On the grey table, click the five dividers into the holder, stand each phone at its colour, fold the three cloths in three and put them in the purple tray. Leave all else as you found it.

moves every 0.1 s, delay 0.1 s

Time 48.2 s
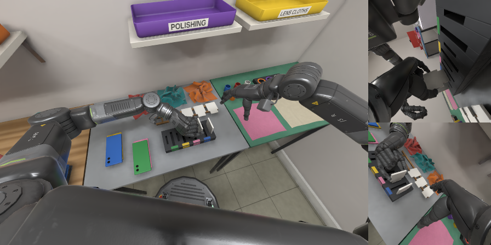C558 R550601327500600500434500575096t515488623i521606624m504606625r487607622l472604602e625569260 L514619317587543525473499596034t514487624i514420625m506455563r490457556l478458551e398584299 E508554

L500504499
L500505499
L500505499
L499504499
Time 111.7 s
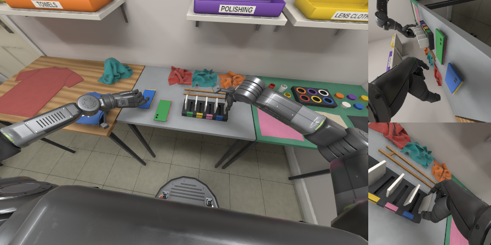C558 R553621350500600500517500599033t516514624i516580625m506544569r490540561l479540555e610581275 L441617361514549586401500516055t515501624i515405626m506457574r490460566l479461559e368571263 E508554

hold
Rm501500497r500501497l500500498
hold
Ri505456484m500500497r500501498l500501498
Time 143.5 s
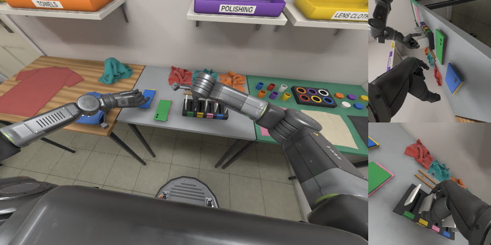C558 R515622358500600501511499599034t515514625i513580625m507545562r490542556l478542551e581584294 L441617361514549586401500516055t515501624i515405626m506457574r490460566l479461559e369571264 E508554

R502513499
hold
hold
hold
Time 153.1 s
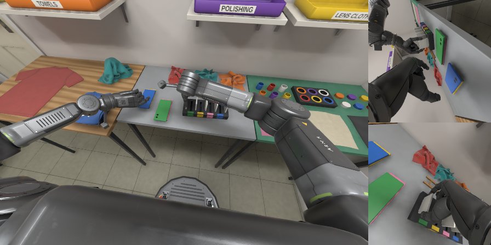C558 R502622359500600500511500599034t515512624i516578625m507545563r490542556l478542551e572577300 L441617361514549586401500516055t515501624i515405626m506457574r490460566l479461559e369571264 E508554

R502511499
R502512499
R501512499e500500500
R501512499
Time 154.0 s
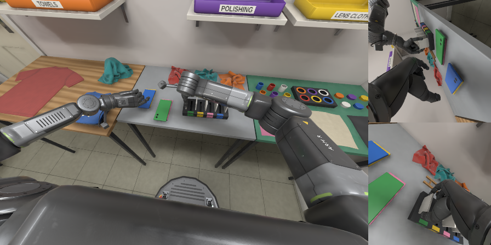C558 R502622360500600501512499599034t515512624i515578625m507545563r490542556l478542551e572576300 L441617361514549586401500516055t515501624i515405626m506457574r490460566l479461559e369571264 E508554

R501500499
R501499499
R501498498
hold
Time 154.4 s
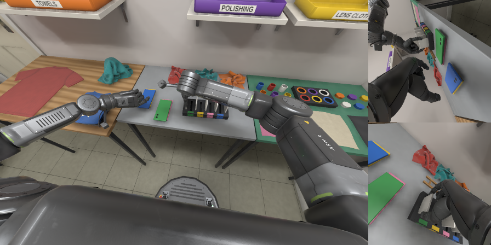C558 R502622359500600500512500599034t515512624i515578625m507545563r490542556l478542551e572575300 L441617360514549586401500516055t515501624i515405626m506457574r490460566l479461559e369571263 E508554

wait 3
Rt503541489i505459486r500501499
Rt502533493i504466491m500501499
R500498499t501524496i502474495
R500497499t501517498i502481497
R500496499t501513499i501485498
R501495499t501510499i501487498
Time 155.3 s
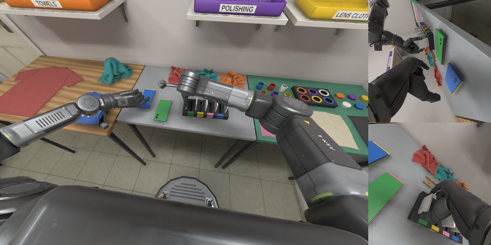C558 R502621359500600500512500599036t515512624i515579625m507546562r490543556l478542551e572575300 L441617360514549586401500516055t515501624i515405626m506457574r490460566l479461559e369571263 E508554

Rt501509500i501489499
Rt500508500i500491499m500499501
Rt501507500i501492500m500499502r500500501l501500501
Ri500493499m500499503r500499502l501499502
Rt500505500i500495500m500500502
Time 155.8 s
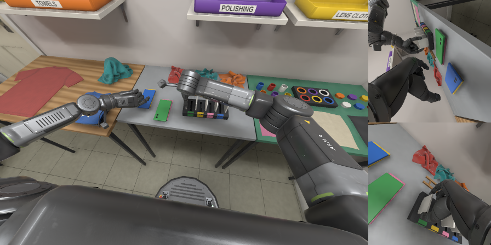C558 R502621359500600500511500599037t515510625i515579626m507545563r490543556l478542551e572575300 L441617360514549586401500516055t515501624i515405626m506457574r490460566l479461559e369571263 E508554

R501498499t500502500i500498500m500500499r500500499l500500499
R501499499t500499500i500501500
R501500498t500499500i500501500
Rt500498500i500502500
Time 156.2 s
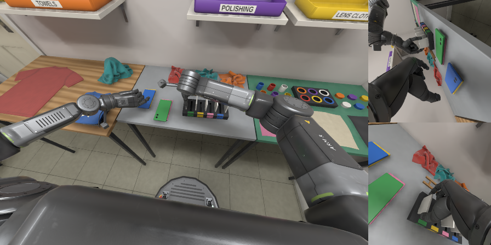C558 R502621359500600500511500599038t515509625i515580626m507545563r490542556l478541551e572575300 L441617360514549586401500516055t515501624i515405626m506457574r490460566l479461559e369571263 E508554

Rt500498500i500502500
R501500499t500495500i500507500m500500501r500500501l500500501
Rt500493500i500510500m500499506r500499502l500499503
Rt500496500r500498506
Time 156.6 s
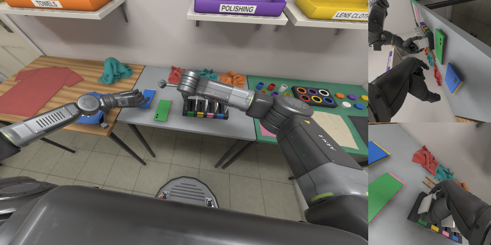C558 R503621359500600500512500599045t515505625i515585626m507545564r490542556l478541551e572575300 L441617360514549586401500516055t515501624i515405626m506457574r490460566l479461559e369571263 E508554

Rm500500506r500499504l501498505
Rm500500506l500499504
R500498499r500500502l500500503
R500492499l500500503 L501501499
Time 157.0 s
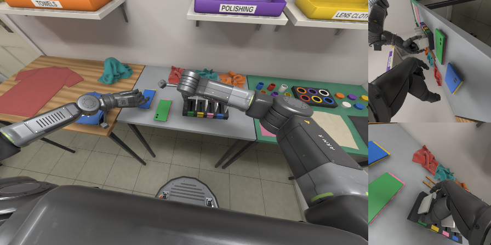C558 R503621359500600500512500599050t515502625i515591626m507544571r490541561l478539556e572575300 L441617360514549586401500516055t515501624i515405626m506457574r490460566l479461559e369571263 E508554

R501484499r500500502 L501504499
R503478499r500500502 L501505499
R506475498500499500500r500500502 L501505499
R513477495500497500500r500500502l501500501 L500505499
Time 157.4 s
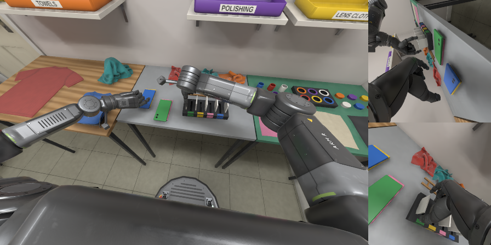C558 R503616359500600500512500599050t515502625i515591626m507544574r490541563l478539559e573572300 L441619360514549586401500516055t515501624i515405626m506457574r490460566l479461559e369572263 E508554

R522480493500496500500r500500502 L501505498
R529486491500494500500 L501505498
R534491490500493500500 L501505499
R536493489500493500500e537501484 L501506499
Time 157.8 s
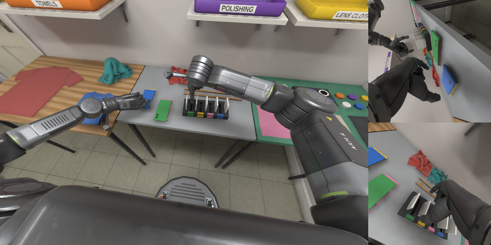C558 R511608356500600500505500600050t515502625i515591626m507544574r490541566l479539560e582568299 L441622360514549586401500516055t515501624i515405626m506457574r490460566l479461559e370574263 E508554

R536493489500493500500 L501505499
R536494489500493500500 L500505499
R536494489499492500500 L500505499
R536494489499492500500 L500505499
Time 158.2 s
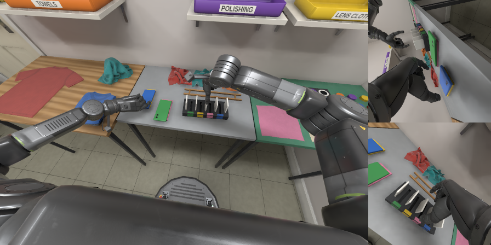C558 R526605352500600501495499600050t515502625i515591626m507544574r490541566l479539560e598568291 L441625360514549586401500516055t515501624i515405626m506457574r490460566l479461559e370577262 E508554

R537493489500492500500 L500505499
R536493488500493500500 L501506499
R536493488500493501500 L501506499
R536494489500492501500 L501505499
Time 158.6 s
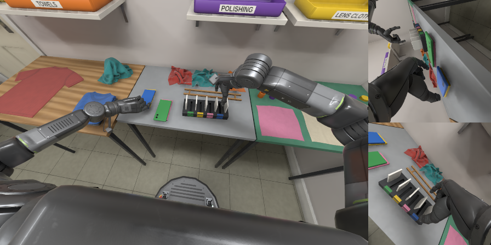C558 R541603348501600500483500599050t515502625i515591626m507544574r490541566l479539560e612566281 L441628360514549586401500516055t515501624i515405626m506457574r490460566l479461559e371579262 E508554

R536494489499492500500 L500505499e501501501
R536493489499493500500 L500505499
R536493490500493500500 L500505499
R536494490500493500500 L501506499
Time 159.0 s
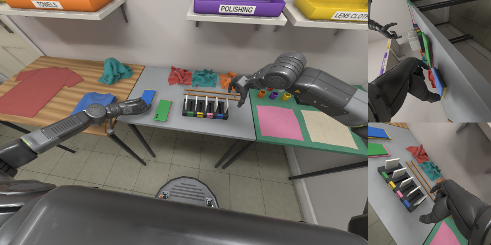C558 R558600343500600500471500596050t515502625i515591626m507544574r490541566l479539560e624563265 L441631360514549586401500516055t515501624i515405626m506457574r490460566l479461559e371581262 E508554

R536494489500493500500 L500506499
R533494490500493500500 L500506499
R529495491500493500500 L500505499
R523495493500495500500 L500505500
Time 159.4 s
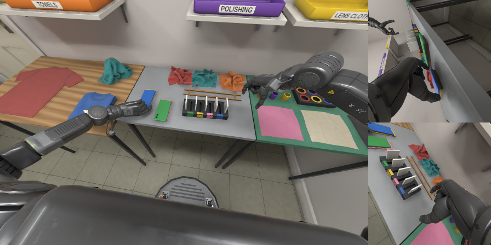C558 R571598339500600500462500593050t515502625i515591626m507544574r490541566l479539560e629561256 L441634360514549586401500516055t515501624i515405626m506457574r490460566l479461559e372583262 E508554

R518496495500497500500 L500505500
R510498497 L500503499
L500501499
hold
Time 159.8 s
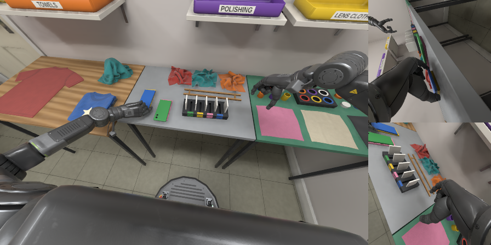C558 R579597337500600500457500590050t515502625i515591626m507544574r490541566l479539560e632559250 L440636360514549586401500516055t515501624i515405626m506457574r490460566l479461559e373585261 E508554

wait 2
L500499500
R499500500 L499499501
hold
L500499500
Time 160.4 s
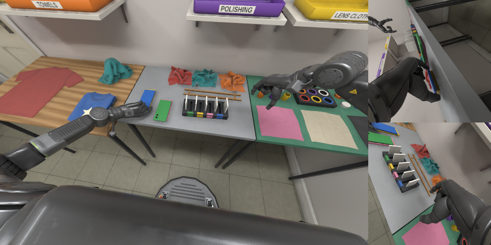C558 R579597337500600500457500590050t515502625i515591626m507544574r490541566l479539560e632560250 L440636360514549586401500516055t515501624i515405626m506457574r490460566l479461559e373586261 E508554

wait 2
Lt500497500i500502500
Lt500495500i500504500
Li500504500
Lt500496500i500504500
Lt500496500i500504500
Lt500496500i500504500
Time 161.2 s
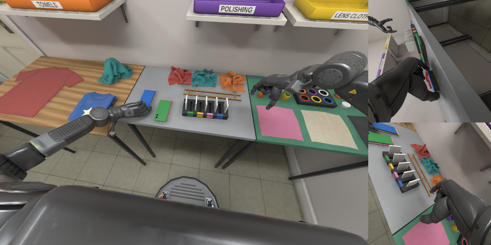C558 R579597337500600500457500590050t515502625i515591626m507544574r490541566l479539560e632560250 L440636360514549586401500516046t515495624i515411626m506457574r490460566l479461559e373586261 E508554

Lt500496500i500504500
Lt500493500i501507500
Lt501476498i502524498m500500497r500500498l500500498
Lt503460492i504539492r500500497
Lt503455490i504544490m500500497l501500497
Lt503454488i504545488m500500497r500500497
Lm500500497r500500497l501499497
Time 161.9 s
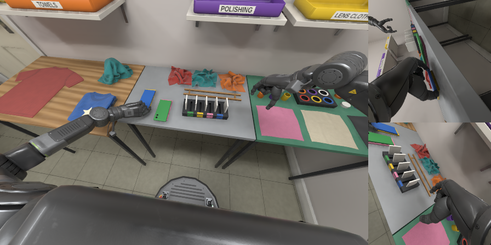C558 R579597337500600500457500590050t515502625i515591626m507544574r490541566l479539560e632560250 L440636360514549586401500516042t515492625i515414625m506457571r490460563l479461557e373586261 E508554

Lm500500497
Lm500500497r500500497l500500498
Lm500500497l500500498
Lm500500497r500499497l500500498
hold
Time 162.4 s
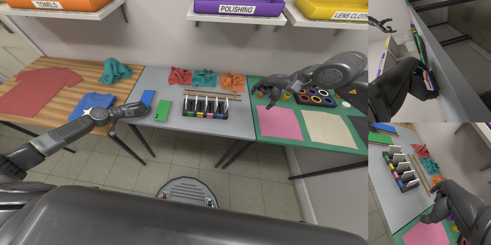C558 R579597337500600500457500590050t515502625i515591626m507544574r490541566l479539560e632560250 L440636360514549586401500516041t515491625i512413625m506457566r491460559l479460554e373585261 E508554

Li508546488m500499498l500499499
Lm500499498r499499499l500499499
L500497500
L500498498498499499500
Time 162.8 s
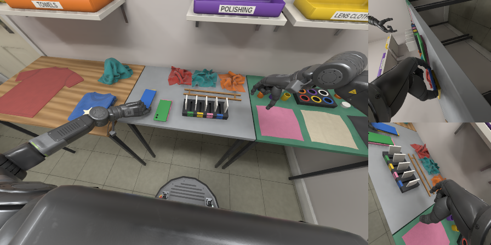C558 R579597337500600500457500590050t515502625i515591626m507544574r490541566l479539560e632560250 L440635361514548587401501515041t513490624i523413626m506456563r490459557l479459552e373585261 E508554

L500496498496498498500t507456488i496547487m500499499r500499499l500499499
L500493499495496498500t510456488
L501488500495495496500
L501487500494494495500
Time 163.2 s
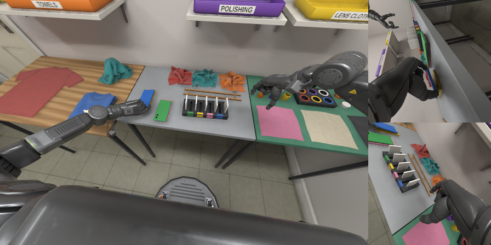C558 R579597337500600500457500590050t515502625i515591626m507544574r490541566l479539560e632560250 L441633360512553584401505511042t517490625i512413625m506455562r490458556l478458551e372582262 E508554

L502488500494494495500
L501488500495495496500t501456488i508547488r500499500
L501491499495496497500
L501493499497497497500
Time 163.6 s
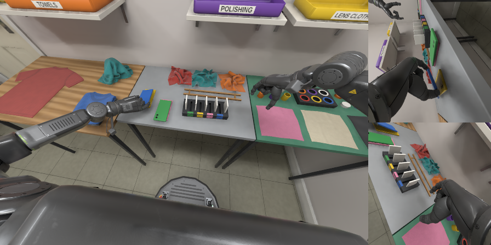C558 R579597337500600500457500590050t515502625i515591626m507544574r490541566l479539560e632560250 L441629360509559580401512502042t518490625i520412626m506455562r490457556l478458551e370575265 E508554

L500495500
hold
Lt510457488i493548486
Lt512457488
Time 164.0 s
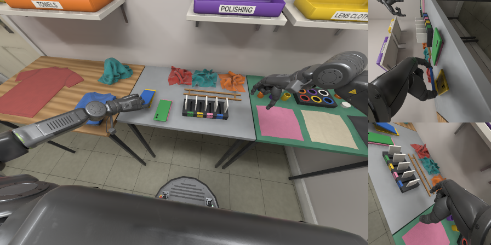C558 R579597337500600500457500590050t515502625i515591626m507544574r490541566l479539560e632560250 L441627360508560579401514500041t511489624i527413626m506455562r490457556l478458551e370573265 E508554

hold
Li505547488
L502498499498500500500t500456488
L503495500496500501500
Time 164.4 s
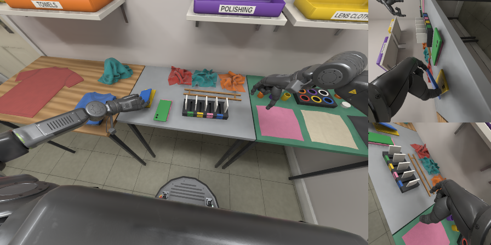C558 R579597337500600500457500590050t515502625i515591626m507544574r490541566l479539560e632560250 L441628360509561579401514500041t524490624i512413625m506455562r490457556l478458551e370573265 E508554

L503492501494500502500t496456488
L504490500492500503500e500480513
L505488500490500503500e501482513
L506486501488500503500t497457488
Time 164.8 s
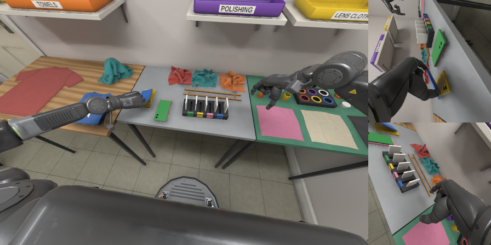C558 R579597337500600500457500590050t515502625i515591626m507544574r490541566l479539560e632560250 L442624360506570571400510498041t521490625i512413625m506455562r490457556l478458551e370565271 E508554

L506486502487500504500
L506486502487500504500t497457488
L506486502488499503500
L506486501488499503500
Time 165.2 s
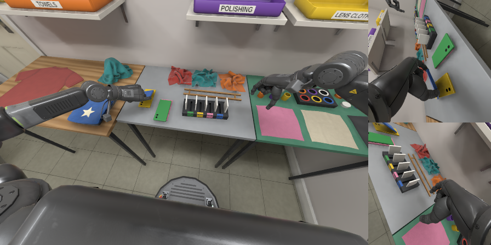C558 R579597337500600500457500590050t515502625i515591626m507544574r490541566l479539560e632559250 L444620361502581558400504497042t518490624i512413625m506455562r490457556l478458551e371564275 E508554

L506486501488498502500
L506487502488495500500
L505488502489493499500
L505488502490493499500t500457488i508548488
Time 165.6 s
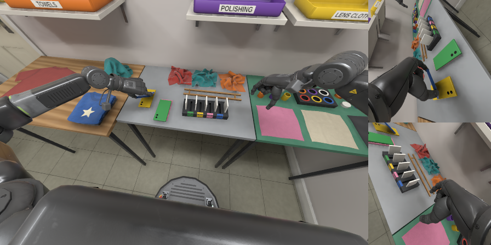C558 R579597337500600500457500590050t515502625i515591626m507544574r490541566l479539560e632559250 L447615361497590543400501491042t516490624i512412625m506455562r490457556l478458551e374563281 E508554

L505487503491492499500
L505487503491491498500
L505488502490492498500t509458489
L505488502490492498500t517460489i485546486
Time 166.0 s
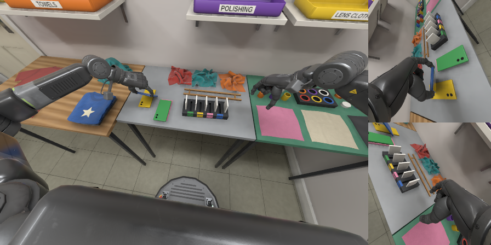C558 R579597337500600500457500590050t515502625i515591626m507544574r490541566l479539560e632559250 L449611362495596529402501479036t503486623i536416625m506455562r490457556l478458551e377562286 E508554

L504488502491491498500t521460489i484547485
L504487502492491497500t522459489
L504487501492491497500t517458488i496549486
L504487500493490497500
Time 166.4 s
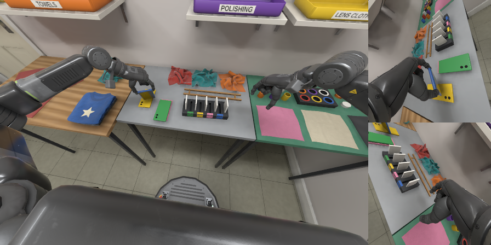C558 R578597337500600500457500590050t515502625i515591626m507544574r490541566l479539560e631559250 L450606362496599515406501467041t519490624i521412625m506455562r490457556l478458551e380561290 E508554

L504488501493490496500t502457488i503547488
L504488501493490496500t495457488i507545489
L504487501493490496500
L504487500493490496500t493457489i507546489
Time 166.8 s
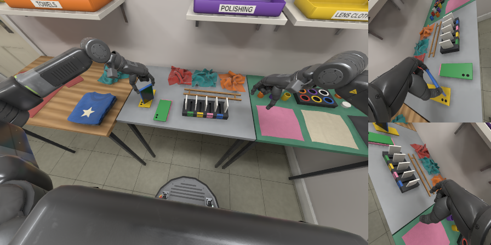C558 R579597337500600500457500590050t515502625i515591626m507544574r490541566l479539560e632559250 L452602363500600503412501453041t526490624i512413624m506455562r490457556l478458551e381560292 E508554

L503488500493491496500
L503489501494491497500e502494503
L503490501495492497500t496457488e502494503
L502492499496494498500
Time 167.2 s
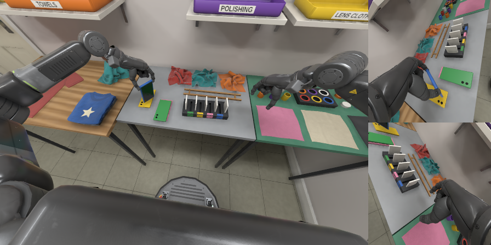C558 R579597337500600500457500590050t515502625i515591626m507544574r490541566l479539560e632560250 L454597363505600493419501441041t521490624i512413624m506455562r490457556l478458551e383559293 E508554

L501495499498497499500
L501497499499499499500t498457488i508548488
L500498499
hold
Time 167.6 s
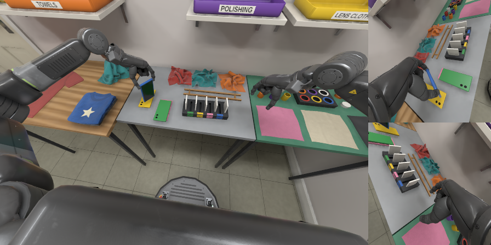C558 R579597337500600500457500590050t515502625i515591626m507544574r490541566l479539560e632560250 L455596363508599490422500437041t516490624i518412625m506455562r490457556l478458551e383558294 E508554

hold
hold
Lt507458489
Lt509458489
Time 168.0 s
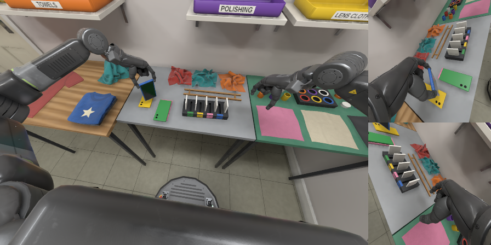C558 R579597337500600500457500590050t515502625i515591626m507544574r490541566l479539560e632560250 L455596363508599490422500437041t511489624i521412625m506455562r490457556l478458551e383558294 E508554

hold
Lt510458489
hold
hold
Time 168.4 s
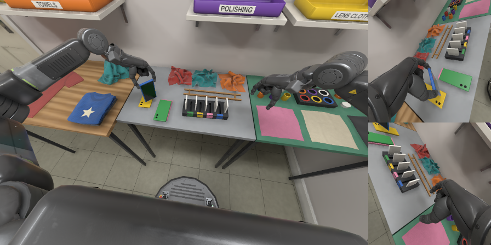C558 R579597337500600500457500590050t515502625i515591626m507544574r490541566l479539560e632559250 L455596363508599490422500437041t515490624i521412625m506455562r490457556l478458551e383558294 E508554

L504496498500497500500t506462491i498543491
L508493498500495499500t506465492i498539492
L513490497499493498500t505468494i499537494
L516489497499492498500t501469495i502534495
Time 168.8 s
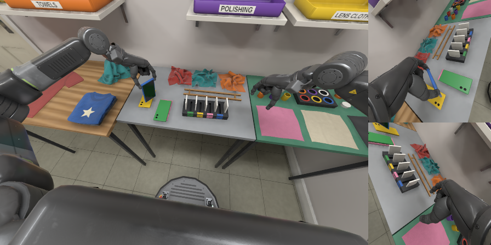C558 R579597337500600500457500590050t515502625i515591626m507544574r490541566l479539560e632559250 L457595363509599490425501434042t520490624i515412625m506455562r490457556l478458551e383557294 E508554

L519488497499490498500t499470495i503532496
L521486497498489498500t498470495i504530496
L521486496498488498500t497470495
L521486496498488498500t498471495i504529496
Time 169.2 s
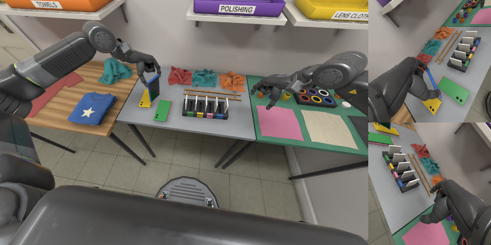C558 R579597337500600500457500590050t515502625i515591626m507544574r490541566l479539560e631560250 L467589361514598489438501421043t519492624i514413625m506455562r490457556l478458551e386555297 E508554

L521486496499488497500t498472496
L521486496499488497500e509492509
L520486496498489497500e510491510
L521486496498489498500
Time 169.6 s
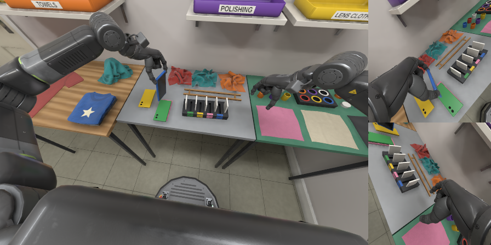C558 R578597337500600500457500590050t515502625i515591626m507544574r490541566l479539560e631559250 L475584360519598490451501413043t517492624i515413625m506455562r490457556l478458551e388553300 E508554

L522489496498489498500
L523490497499491498500
L523494497499493498500
L523496497499495499500
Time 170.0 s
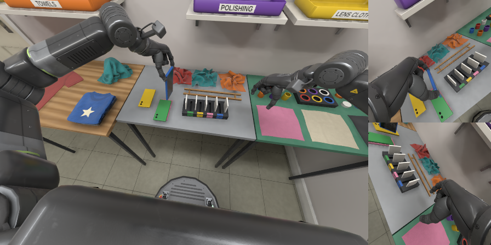C558 R578597336500600500457500590050t515502625i515591626m507544574r490541566l479539560e631559250 L486580359524597491465500406043t517492624i515413625m506455562r490457556l478458551e396550306 E508554

L523498496500496499500
L524498496500496499500
L524499497500496499500
L524498497500496499500e520495511
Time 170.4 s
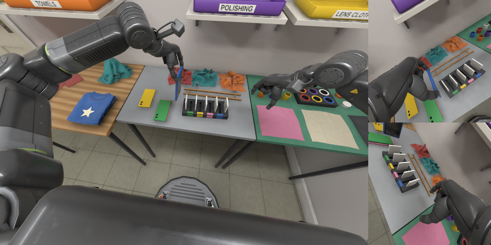C558 R578597336500600500457500590050t515502625i515591626m507544574r490541566l479539560e631559250 L495580358526596491470499405043t516492624i515413625m506455562r490457556l478458551e401550310 E508554

L525498497499496499500t500472496i503528496
L524498497499496499500
L524499496500496499500
L523499497500496499500
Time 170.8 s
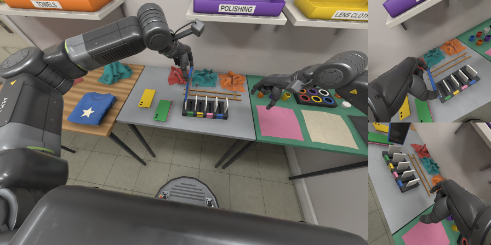C558 R578597336500600500457500590050t515502625i515591626m507544574r490541566l479539560e631559250 L506580357528596492476499403043t515492624i516413625m506455562r490457556l478458551e410549314 E508554

L523499497500496499500
L524498496499496499500
L524498497499497499500
L524498497500497499500e523495506
